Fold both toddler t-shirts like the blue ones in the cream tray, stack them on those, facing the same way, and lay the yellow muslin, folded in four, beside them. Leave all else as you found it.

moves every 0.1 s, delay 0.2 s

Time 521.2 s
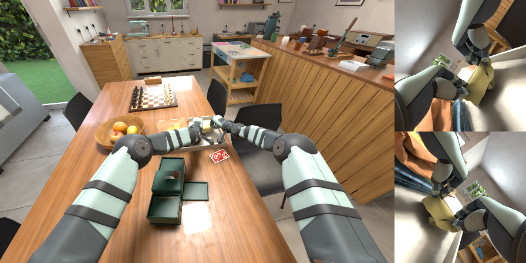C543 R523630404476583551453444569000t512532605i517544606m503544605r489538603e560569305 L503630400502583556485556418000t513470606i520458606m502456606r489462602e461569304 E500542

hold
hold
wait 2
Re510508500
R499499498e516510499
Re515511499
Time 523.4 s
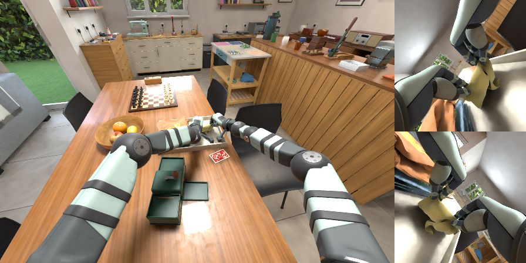C543 R523626405475581553454442568000t512532605i517544606m503544605r489538603e576583302 L503626401502581558485558420000t513470606i520458606m502456606r489462602e460567303 E500542

R499487506505501501500 L500487506504500501500
R500488506505501501500 L499488506504500501500
R500488506505501501500 L499488507505500501500
R500489507505501501500 L499489507505501501500
R499491508505501501500 L500491508505501501500
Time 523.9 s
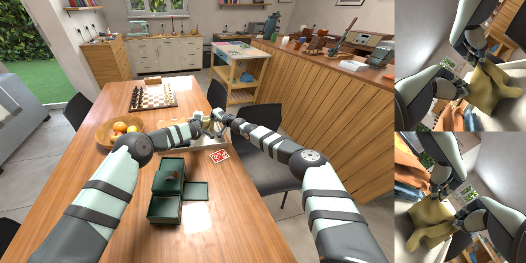C543 R523620409474576559456436563000t512532605i517544606m503544605r489538603e574582302 L503620406500577564484564424000t513470606i520458606m502456606r489462602e462567303 E500542

R499492508505501501500 L500492508506501501500
R500492509506501501500 L500493509506500501500
R500493509507501501500 L500493510507500501500
R500494510507501501500 L500495510507501501500
R500495509506500501500 L499495510506501501500
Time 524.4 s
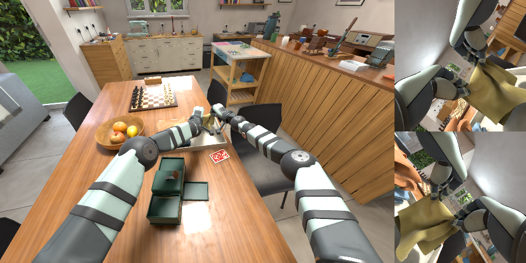C543 R523615416474568568459428556000t512532605i517544606m503544605r489538603e569585304 L504615412499568573481572433000t513470606i520458606m502456606r489462602e465572303 E500542

R500495507505500501500 L499496508505501501500
R500497504504501501500 L500497505504501500500
R500497501503501500500 L499497501503500500500
hold
L499498497
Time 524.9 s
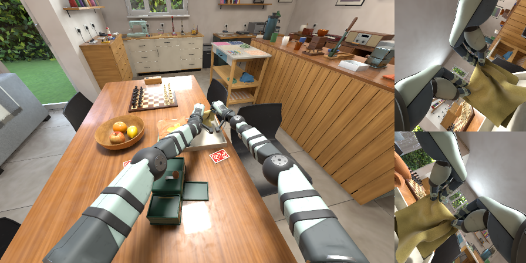C543 R524614420474563573460424551000t512532605i517544606m503544605r489538603e558591304 L504614416499563578480576438000t513470606i520458606m502456606r489462602e469581302 E500542

L499499497
hold
hold
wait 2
L498498496
hold
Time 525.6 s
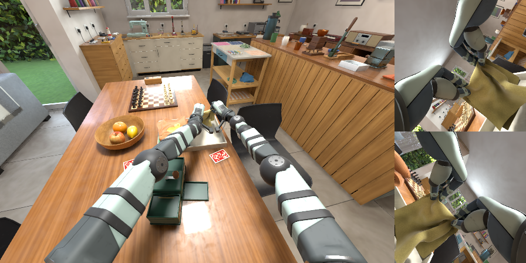C543 R524614420474563573460424551000t512532605i517544606m503544605r489538603e558591304 L504614416499563578480576438000t513470606i520458606m502456606r489462602e469581302 E500542

hold
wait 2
R499502496 L499502497
R499505496 L499505497
R499508496 L499509497500501500500
R499509495 L498510496
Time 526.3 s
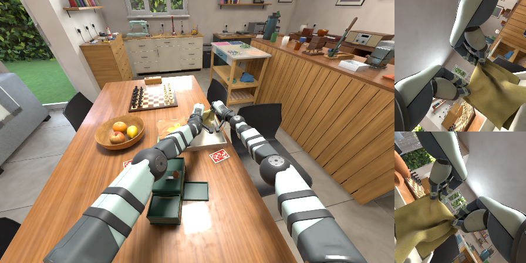C543 R524615420474563573460424551000t512532605i517544606m503544605r489538603e556592304 L504615416499563578480576438000t513470606i520458606m502456606r489462602e469582302 E500542

R499508494e485510498 L498508496
R498503494 L498505496
R495496493500499499500e511495502 L499503493499500499500
R498501489498499499500e532483502 L499501490498500499500
R504505485495500500500e535477503 L500499488496499499500
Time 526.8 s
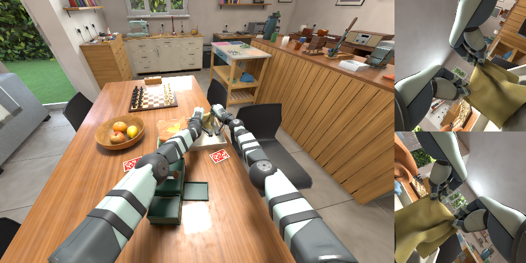C543 R523619419474563573460424551000t512532605i517544606m503544605r489538603e553595304 L504620416500563578479576438000t513470606i520458606m502456606r489462602e469584302 E500542

R505504483494500500500e527476502 L500499486495499499500
R503500484495499499500e519477499 L499499485495499499500
R501501484495499499500e514482499 L499499485495499499500
R499501486494499499500e511486498 L500500486495499499500
R500501487495499499500 L500500487495500499500
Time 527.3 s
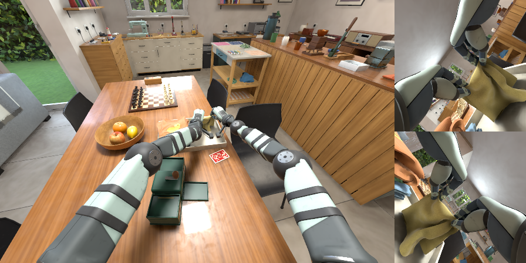C543 R524620413474569568458429556000t512532605i517544606m503543605r489538603e568581304 L504620410500569572482571432000t513470606i520458606m502456606r489462602e464573303 E500542

R499501488495498499500 L500502488495500500500
R500502489495499498500 L499502489495499500500
R499502489496499499500 L499503489496499499500
R499503489496499499500 L499503488496499499500
R499503490496499499500 L499503488496500499500
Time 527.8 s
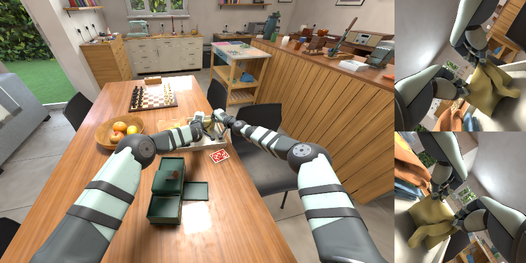C543 R524622407474576560456435562000t512532605i517544606m503543605r489538603e573575303 L505622403500576565483565426000t513470606i520458606m502456606r489462602e462567303 E500542

R499503489495500499500 L499503489496500499500
R500504489495500499500 L499504490495499499500
R500503490495500499500 L500504490495499499500
R500505490495499498500 L499504490495500499500
R499504491496499498500 L499504490495500499500
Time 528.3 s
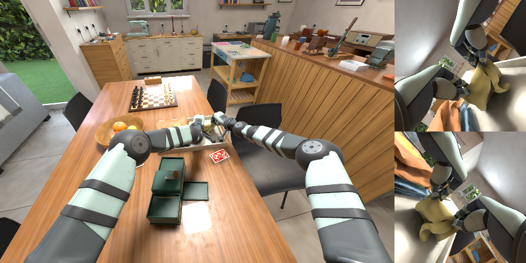C543 R524624402475580554455441567000t512532605i517544606m503544605r489538603e576571302 L505624398501580560485559421000t513470606i520458606m502456606r489462602e460564303 E500542

R499505490495500499500 L499505490495500499500
R500505490495500499500 L499505491495500499500
R500505491495500499500 L499505492495500499500
R499504493495500499500 L499504492495500499500
R499503494496500499500 L500504493496500499500
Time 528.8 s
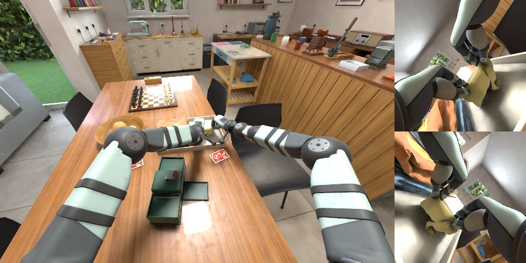C543 R525627397476585546453448571000t512532605i517544606m503544605r489538603e577568301 L505627394503585552486552416000t513470606i520458606m502456606r489462602e458562303 E500542

R499502495498500499500 L500502495498500499500
L499501497
hold
hold
hold
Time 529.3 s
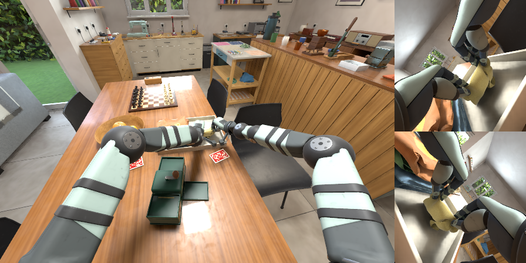C543 R524629395477588542453452574000t512532605i517544606m503544605r489538603e577567301 L505629391504588548487548413000t513470606i520458606m502456606r489462602e458562303 E500542

hold
L500499501
hold
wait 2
R500493499499500500500 L500494498499500500500
R500487499 L500487498
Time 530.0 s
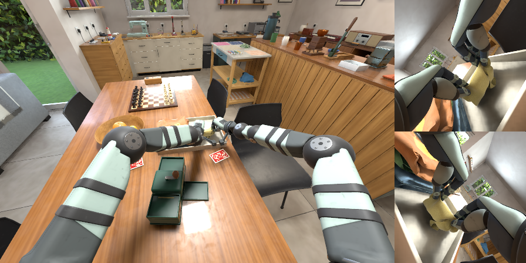C543 R524629395477588542453452574000t512532605i517544606m503544605r489538603e577567301 L505629392504588548487548413000t513470606i520458606m502456606r489462602e458562303 E500542

R501480498499500499500 L500480498499500500500
R501478496498500499500 L500478497498499499500
R502477496498499499500 L501478496497499499500e497491498
R502480495498499499500e504492497 L501480495497499500500
R501484494497499499500e503493497 L501483494498499500500
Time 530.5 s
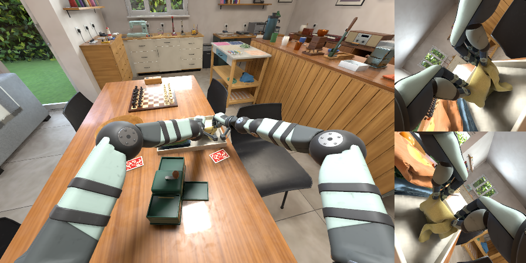C543 R525620395478589539452455575000t512532605i517544606m503544605r489538603e578560299 L506620391504589545488545411000t513470606i520458606m502456606r489462602e457557302 E500542

R502486492497499499500 L502485492497498499500
R503486488497498499500 L502486488497498499500
R503487483496497499500 L502487483497498499500
R502489480496497499500 L502489479496497499500
R503491478496498499500 L502491478496497499500
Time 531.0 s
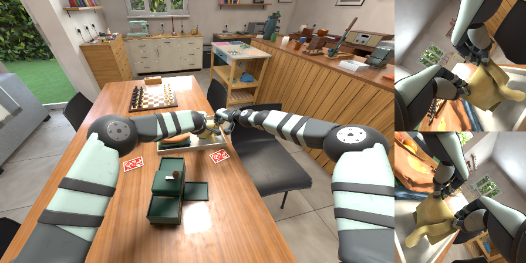C543 R527613389478592533449460576000t512532605i517544606m503544605r489538603e581554296 L507613386504592540491540409000t513470606i520458606m502456606r489462602e457551299 E500542

R503494478496498499500 L502494478496498499500
R503496479497499499500 L502497479497499499500
R502499479497499499500 L502498480497499499500
R502499479497499499500 L502500479497499499500
R503500479497500499500 L502500479497500500500
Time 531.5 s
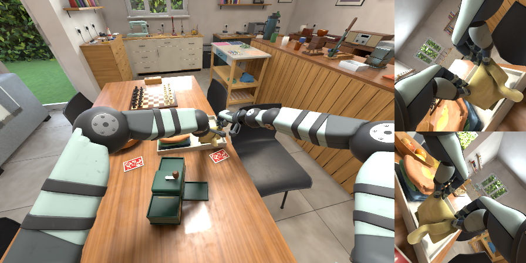C543 R528610379478594527446466577000t512532605i517544606m503544605r489538603e587548290 L509610375504594534495534406000t513470606i520458606m502456606r489462602e456545297 E500542

R503501479497500499500 L503500479497500500500
R502501481498500499500 L502502481
R502502483498500499500 L502502483498500499500
R502502486 L501502486
R501502490499500500500 L500502489
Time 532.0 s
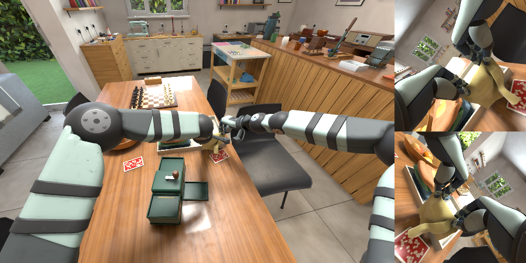C543 R530611369480595522445470578000t512532605i517544606m503544605r489538603e592545286 L511611365505595530495530405000t513470606i520458606m502456606r489462602e455542296 E500542

R500500494 L500501494
hold
hold
hold
hold
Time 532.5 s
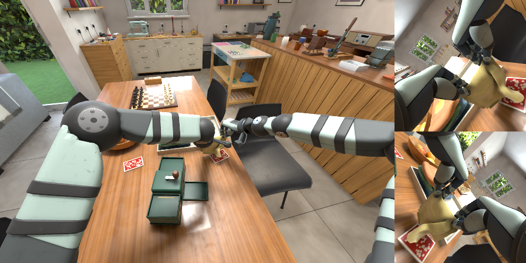C543 R531612366480595522445471578000t512532605i517544606m503544605r489538603e593544284 L511612362505595529495529405000t513470606i520458606m502456606r489462602e455542295 E500542

hold
hold
B501500500
B503501500
R499500499 B506502500
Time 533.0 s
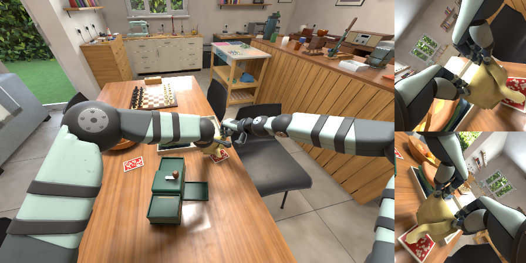C543 R531612366480596522445471578000t512532605i517544606m503544605r489538603e593544285 L511612363505595529495529405000t513470606i520458606m502456606r489462602e455542296 E500542

B507502500
B506502500
hold
hold
hold
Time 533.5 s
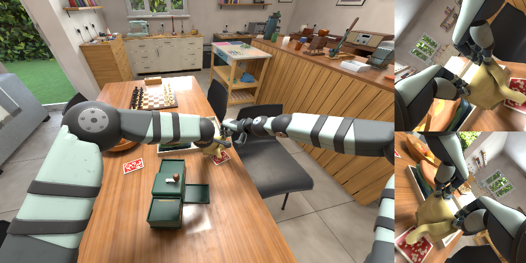C543 R531612366480596521445471579000t512532605i517544606m503544605r489538603e593544284 L511612362505596529495529404000t513470606i520458606m502456606r489462602e455542295 E500542

hold
R499500500
hold
hold
hold
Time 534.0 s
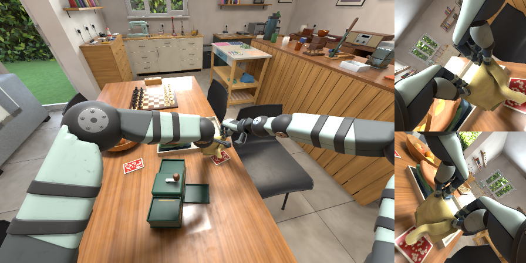C543 R531612366480596521445471578000t512532605i517544606m503544605r489538603e593545284 L511612362505596529495529405000t513470606i520458606m502456606r489462602e455542295 E500542

hold
hold
hold
hold
hold
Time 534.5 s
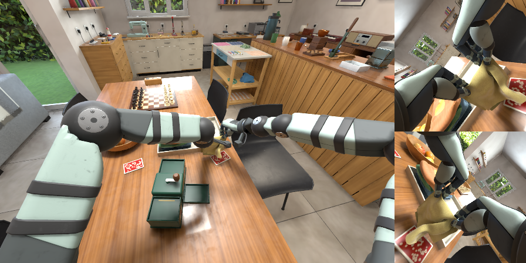C543 R531612366480596522445471578000t512532605i517544606m503544605r489538603e593545285 L511612362505596529495529405000t513470606i520458606m502456606r489462602e455542295 E500542

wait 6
R499502500 L499502499
R499505500 L499506500
R499509502 L499509502
R499511503 L499510504
R499510504 L499510504
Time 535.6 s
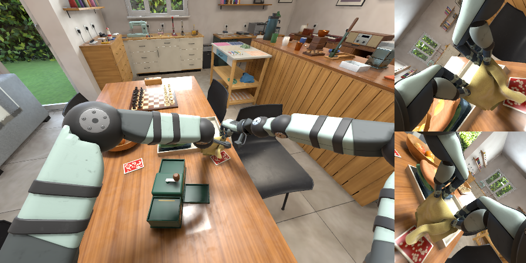C543 R531614366480595522445471578000t512532605i517544606m503544605r489538603e593546286 L511614363505596529495529405000t513470606i520458606m502456606r489462602e455543296 E500542

R499508505 L498509505
R498506506 L498506506
R498504506 L498504506
R498502507501500500500 L498503507
R498502509 L498502509501500500500
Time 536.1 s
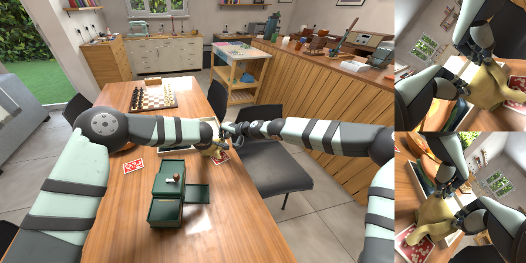C543 R530619370480596521445471578000t512532605i517544606m503544605r489538603e591549289 L511619366505596529495529405000t513470606i520458606m502456606r489462602e456546298 E500542

R497501510502500500500 L497501510502500500500
R496501511 L496501511502500500500
R496501511502500501500 L497501511502500500500
R497501511502500501500 L497501510
R498502510 L498502509502500501500
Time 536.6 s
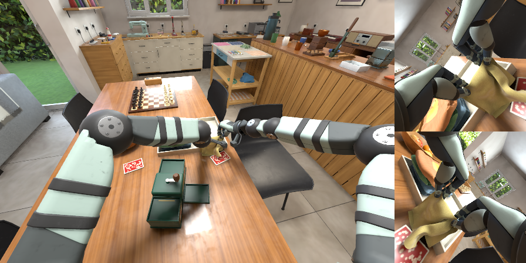C543 R529620376479595524445468578000t512532605i517544606m503544605r489538603e587551292 L510620373505595532495532405000t513470606i520458606m502456606r489462602e457549299 E500542

R497502509502500500500 L498503509
R497503509 L497503509502500500500
R497504509502500500500 L497504509
R497504509502500501500 L497504509502500500500
R498505509 L498505509
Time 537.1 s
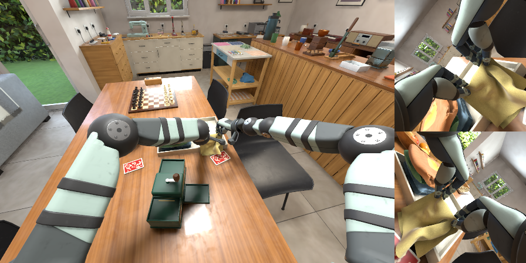C543 R528622381479594526446466577000t512532605i517544606m503544605r489538603e584555295 L509622378504594534495534406000t513470606i520458606m502456606r489462602e458552300 E500542

R498505508502500500500 L498505508502500501500
R497505508502500500500 L497505508
R497505508502501501500 L497505508502500500500
R497506508 L497506508502500500500
R498506508502500500500 L498506508502500500500
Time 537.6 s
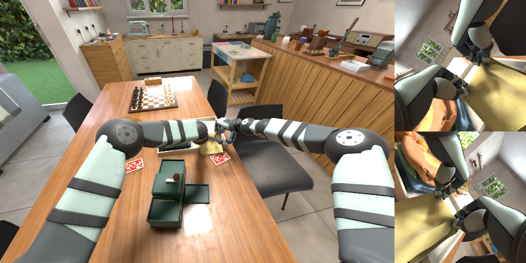C543 R527625386478593529446463576000t512532605i517544606m503544605r489538603e581559298 L508625383503593536495537407000t513470606i520458606m502456606r489462602e460556301 E500542

R498506508502500500500 L498506508502500500500
R498506507502500500500 L498507507502500500500
R498507507502500501500 L497507507502500501500
R498507507502500501500 L497507507502500501500
R497507507502500500500 L498507507
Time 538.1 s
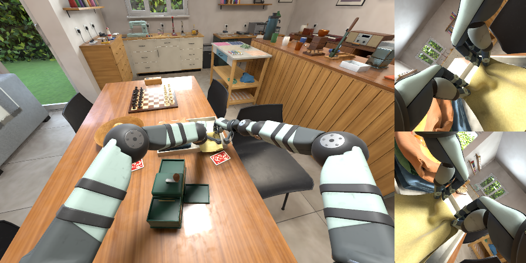C543 R527629391477592532446461575000t512532605i517544606m503544605r489538603e578565300 L507629388503592540495540408000t513470606i520458606m502456606r489462602e461561302 E500542

R497506507502500500500 L498506507502500500500
R498506507502500501500 L497506507502500500500
R498506507502500501500 L498506508502500500500
R497505508502500500500 L498506507502500501500
R497505507502500500500 L498505507
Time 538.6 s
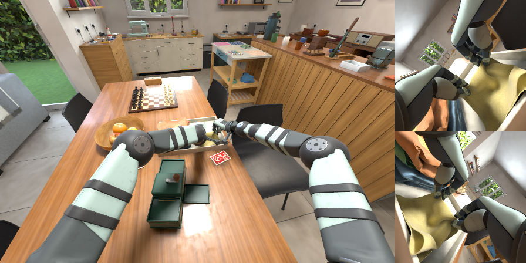C543 R526633396476591535447458573000t512532605i517544606m503544605r489538603e575571302 L506633392502591542494542410000t513470606i520458606m502456606r489462602e463566303 E500542

R498504506 L497505506502500500500
R499504504501500500500 L498503504
R499502503 L498502502
hold
L499499499
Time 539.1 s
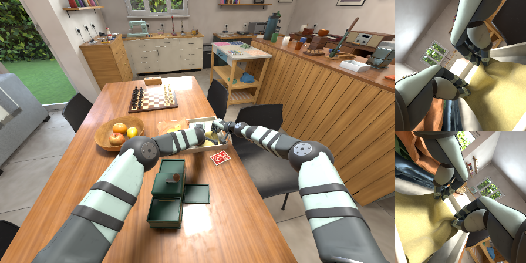C543 R525636400476590537447456572000t512532605i517544606m503544605r489538603e571576303 L505636396501589545494545411000t513470606i520458606m502456606r489462602e465571303 E500542

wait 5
L499499498
hold
hold
R499499499 L498499499
R499500500 L498500500
R498502502501500501500 L498502502
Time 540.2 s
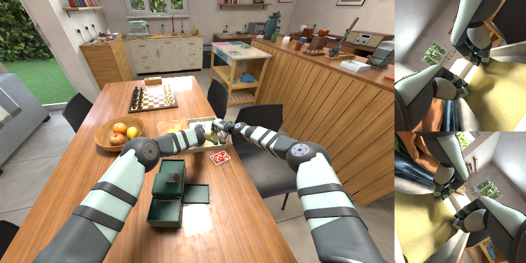C543 R525636400476590537447456572000t512532605i517544606m503544605r489538603e571576303 L505636396501589545494545411000t513470606i520458606m502456606r489462602e465571303 E500542

R498502503 L498503503501500500500
R498503503501500500500 L498502503
R498501503 L498502503501501501500
R498502502501500500500 L498502503
R498502503 L498502503501500500500
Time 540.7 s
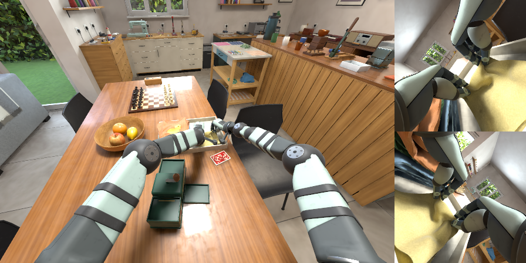C543 R524637402475589538447455572000t512532605i517544606m503544605r489538603e568579304 L505637398501589545494545411000t513470606i520458606m502456606r489462602e466574303 E500542

R498502503 L498502503
R498502503501500500500 L498502503
R498502503 L497502503501500500500
R498502502 L498502502
R498502502501500500500 L498502502
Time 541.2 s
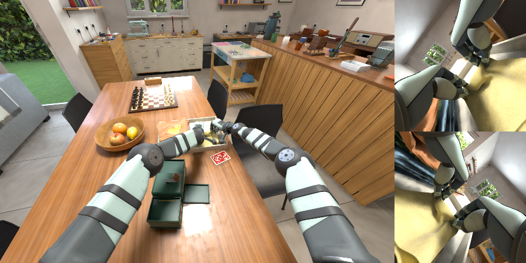C543 R524639405475589539447454571000t512532605i517544606m503544605r489538603e565584305 L504639401501589546493546412000t513470606i520458606m502456606r489462602e467578303 E500542

R498501502 L498502503501500500500
R498502502501501501500 L497503503
R498501501 L497502502
R499501500 L498501500
L499500499
